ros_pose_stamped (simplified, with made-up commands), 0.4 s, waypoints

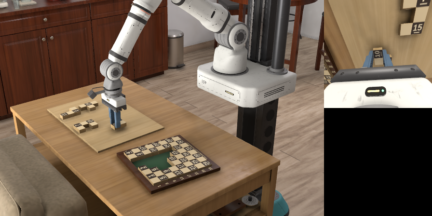R 615 -67 40, 0 0 -100, -2 -100 0, 26. Base. Camera 1389 1277 835, -54 -72 -43, -80 60 -2
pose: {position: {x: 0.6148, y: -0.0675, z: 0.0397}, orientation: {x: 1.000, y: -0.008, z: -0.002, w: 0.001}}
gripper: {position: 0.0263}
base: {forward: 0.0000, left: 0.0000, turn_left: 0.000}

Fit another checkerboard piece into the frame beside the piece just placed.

pose: {position: {x: 0.6168, y: -0.0399, z: 0.0661}, orientation: {x: 0.996, y: -0.084, z: -0.002, w: 0.000}}
gripper: {position: 0.0175}
base: {forward: 0.0002, left: 0.0000, turn_left: 0.000}
